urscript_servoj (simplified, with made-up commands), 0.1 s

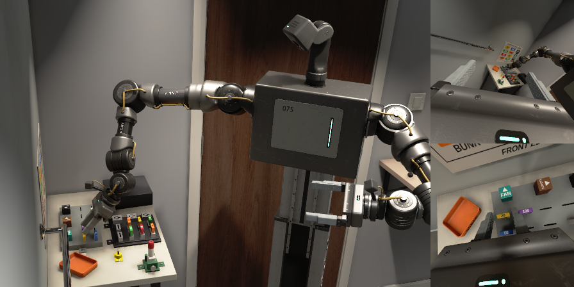R joints 22 87 -73 104 -17 -47 -38, 351 -687 72, 37 -52 -77, -81 -59 0, 40. L joints 51 39 -30 108 -53 24 -99, 524 95 452, 6 -100 -7, -97 -8 23, 110. Torso joints 915. Base. Camera 1714 219 1108, -87 -28 -40, -33 94 5
right: servoj([0.3906, 1.5209, -1.2656, 1.8118, -0.3016, -0.8264, -0.6709])
right: rq_move(163)
left: servoj([0.8936, 0.6819, -0.5186, 1.8930, -0.9217, 0.4132, -1.7204])
left: rq_move(0)
set_torso([0.915])
set_base([0.000, 0.000, 0.0000])

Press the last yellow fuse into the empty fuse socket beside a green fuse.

right: servoj([0.3849, 1.4993, -1.2699, 1.7801, -0.2738, -0.8256, -0.6949])
left: servoj([0.8917, 0.6835, -0.5171, 1.8951, -0.9208, 0.4145, -1.7202])
